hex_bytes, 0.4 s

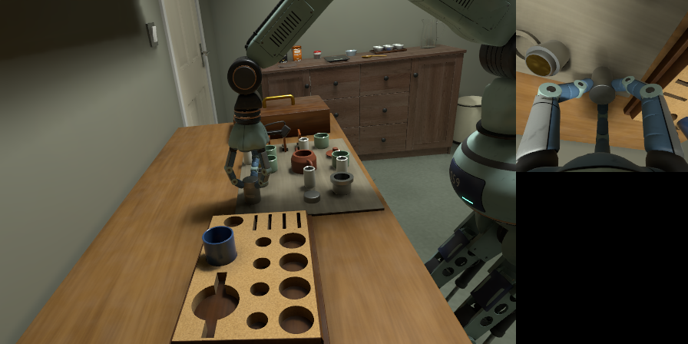R -56 374 774, -6 100 -2, -24 -3 -97, 31, tips 0 -23 144, 19 12 143, -21 14 145. Base. Camera 437, -4 41 91, 99 11 0

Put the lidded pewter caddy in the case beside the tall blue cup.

7F0813706800800800E2580078687D8678488B579A8438B9800800800
